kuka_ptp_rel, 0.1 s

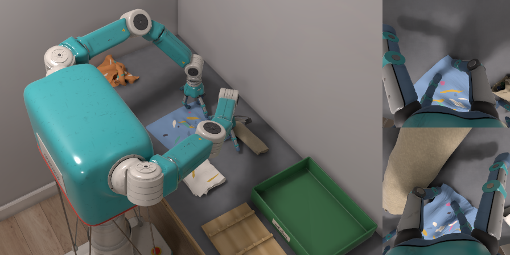R joints 77 0 -78 30 -98 74 45, 538 -2 12, -1 2 -100, -100 0 1, 30, tips 0 -21 123, 95 0 110, 0 22 122, -96 0 108. L joints 92 32 -125 70 -60 44 41, 533 203 13, 1 -1 -100, 100 0 1, 30, tips 0 21 123, 96 0 108, 0 -22 123, -94 0 109. Torso joints 438. Base. Camera -270 -937 1484, 37 53 -76, 83 -55 2

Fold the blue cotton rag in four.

R: PTP_REL {A1 0.03, A2 -0.11, A3 0.03, A4 -0.24, A5 0.03, A6 -0.01, A7 -0.13}
R: GRIP(23.3)
R: SET_thumb({thumb_x 0.0, thumb_y 2.2, thumb_z -0.2})
R: SET_middle({middle_x 0.0, middle_y -1.7, middle_z 0.3})
L: GRIP(17.4)
L: SET_thumb({thumb_x 0.0, thumb_y -5.1, thumb_z -2.1})
L: SET_index({index_x -2.0, index_y 0.0, index_z 1.5})
L: SET_middle({middle_x 0.0, middle_y 6.9, middle_z -3.4})
L: SET_ring({ring_x 1.5, ring_y 0.0, ring_z 1.0})
